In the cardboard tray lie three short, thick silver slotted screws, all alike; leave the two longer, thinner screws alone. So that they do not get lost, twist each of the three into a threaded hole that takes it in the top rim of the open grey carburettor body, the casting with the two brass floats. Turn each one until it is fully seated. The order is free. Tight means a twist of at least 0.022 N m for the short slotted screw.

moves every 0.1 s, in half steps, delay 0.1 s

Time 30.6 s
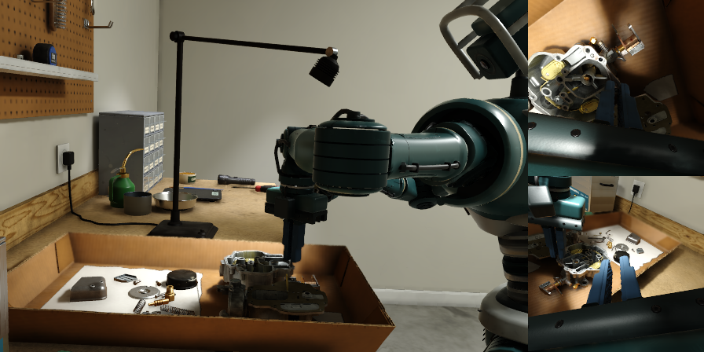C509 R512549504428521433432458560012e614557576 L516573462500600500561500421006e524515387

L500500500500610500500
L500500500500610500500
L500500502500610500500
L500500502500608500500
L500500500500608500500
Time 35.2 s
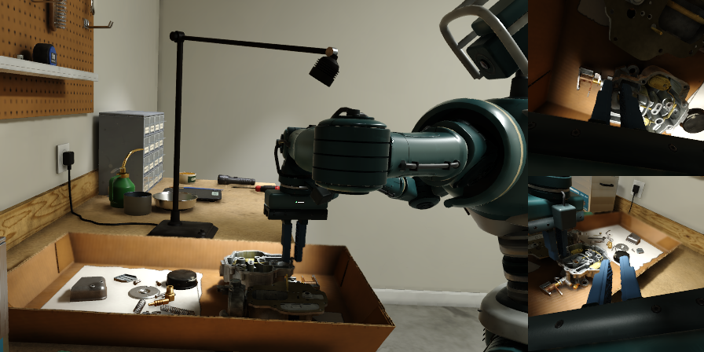C509 R512549504428521433432458560012e614557576 L516573462500600500408500460012e524514387

L500500500500392500500
L500500500500392500500
L500500500500392500500
L500500500500390500500
L500500500500390500500
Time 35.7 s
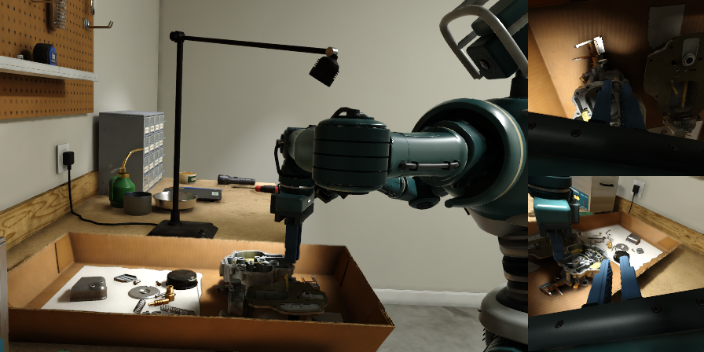C509 R512549504428521433432458560012e614557576 L516573462500600500488500401012e524514387

L500500500500392500500
L500500500500392500500
L500500500500390500500
L500500500500390500497
L500500500500392500500
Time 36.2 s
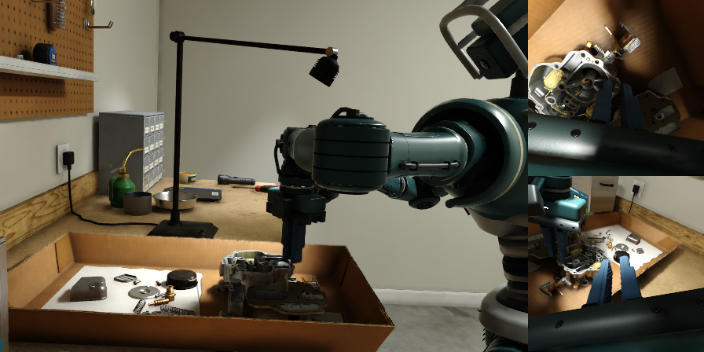C509 R512549504428521433432458560012e614557576 L516573462500600500580500440009e524514387

L500500500500406500497
L500500500500482500500
L500500500500566500500
L500500500500602500500
L500500500500608500500
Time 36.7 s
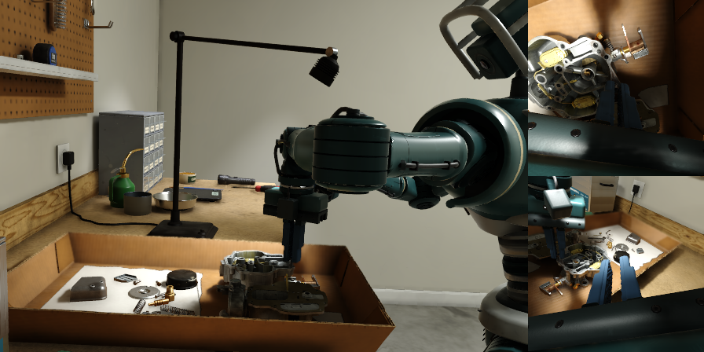C509 R512549504428521433432458560012e614557576 L516573462500600500576499435007e524514387

L500500500500610500500
L500500500500610500500
L500500500500608500500
L500500500500610500500
L500500500500610500500
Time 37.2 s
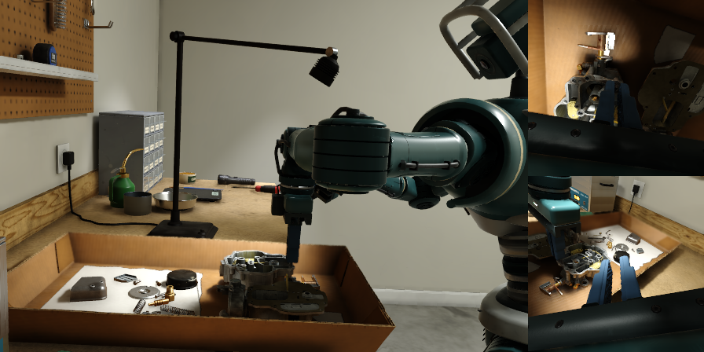C509 R512549504428521433432458560012e614557576 L516573462500600500482500402007e524514387

L500500500500608500500
L500500500500608500500
L500500500500610500500
L500500500500610500500
L500500500500608500500
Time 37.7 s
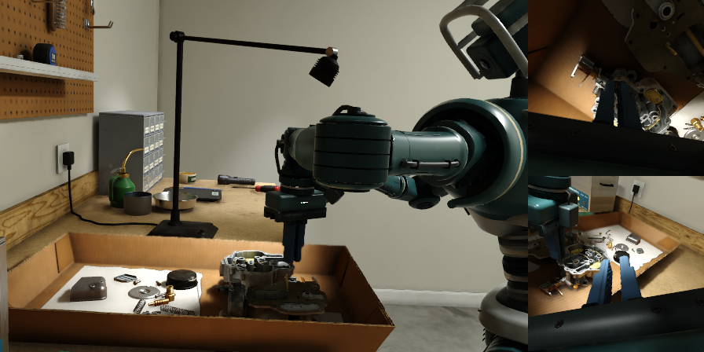C509 R512549504428521433432458560012e614557576 L516573462500600500406500466007e524514387

L500500500500608500500
L500500500500608500500
L500500500500610500500
L500500500500610500500
L500500500500608500500
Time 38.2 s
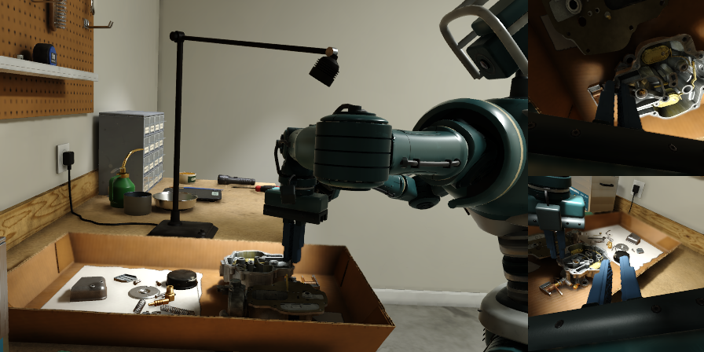C509 R512549504428521433432458560012e614557576 L516573462500600500423500564007e524513387

L500500500500608500500
L500500500500608502500
L500500500500608502500
L500500500500610500500
L500500500500610500500
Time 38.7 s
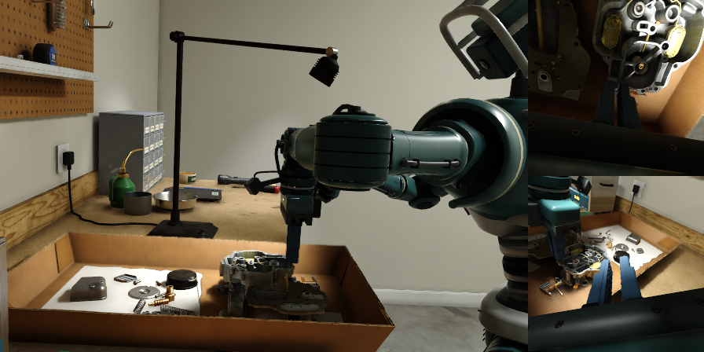C509 R512549504428521433432458560012e614557576 L516573462500600500516500599007e524513387

L500500500500608500500
L500500500500610500500
L500500500500610500500
L500500500500602500500
L500500500500562500500
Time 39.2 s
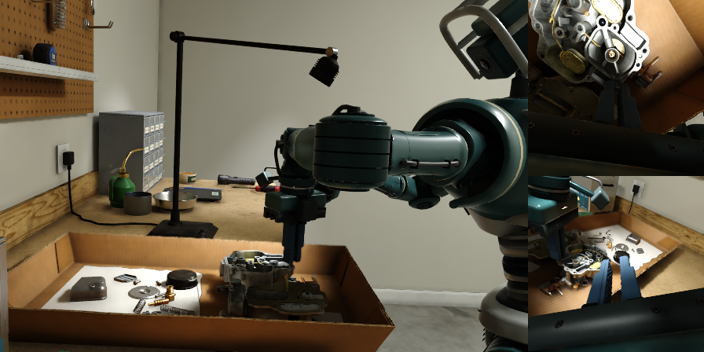C509 R512549504428521433432458560012e614557576 L516573462500600500593500538007e524514387

L500500500500520500500
hold
L500500500500500500500
L500500500500492500506
L500500500500454500500
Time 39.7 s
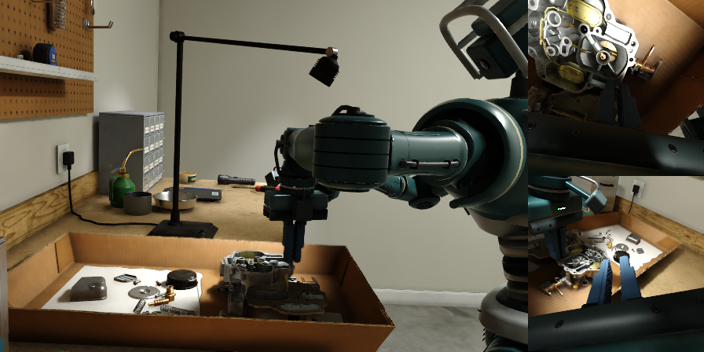C509 R512549504428521433432458560012e614557576 L516573462500600500595500531008e524514387

L500500500500412500500
L500500500500394500500
L500500500500392500500
L500500500500392500500
L500500500500392500500
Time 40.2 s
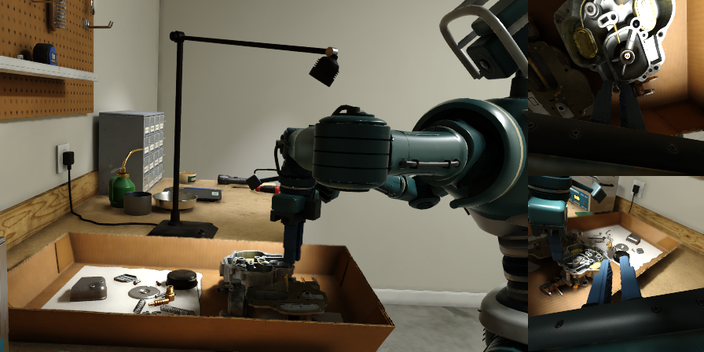C509 R512549504428521433432458560012e614557576 L516573462500600500530500595013e524514387

L500500500500390500500
L500500500500392500500
L500500500500392500500
L500500500500390500500
L500500500500390500500
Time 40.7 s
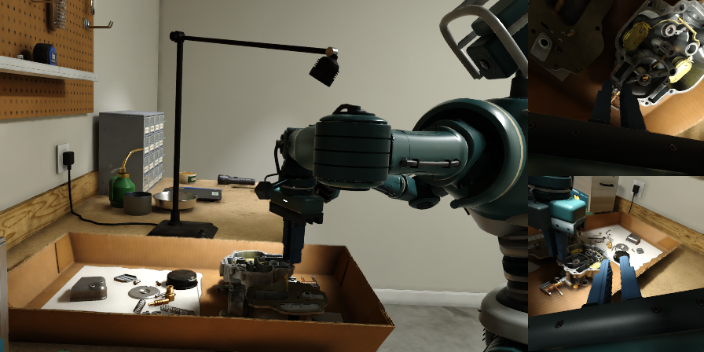C509 R512549504428521433432458560012e614557576 L516573462500600500433500574013e524513387

L500500500500392500500
L500500500500392500500
L500500500500390500500
L500500500500392500500
L500500500500392500500
